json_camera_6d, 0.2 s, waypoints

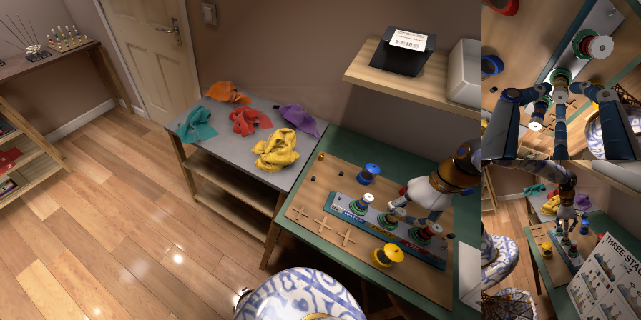R 464 148 591, -1 62 78, -47 69 -55, 34, tips 0 -25 146, 21 12 146, -22 12 147. Base. Camera 682, 0 -63 -78
{"arm": {"position": [0.464, 0.148, 0.591], "rotation": [0.885, 0.368, -0.285, -0.465, 0.690, -0.555], "gripper": 0.034, "thumb": [0.000, -0.025, 0.146], "index": [0.021, 0.012, 0.146], "middle": [-0.022, 0.012, 0.147]}, "base": [0.000, 0.000, 0.000]}

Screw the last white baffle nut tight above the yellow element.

{"arm": {"position": [0.464, 0.147, 0.591], "rotation": [0.917, 0.321, -0.236, -0.398, 0.719, -0.570], "gripper": 0.026, "thumb": [0.000, -0.021, 0.146], "index": [0.017, 0.010, 0.146], "middle": [-0.018, 0.010, 0.147]}, "base": [0.000, 0.000, 0.000]}
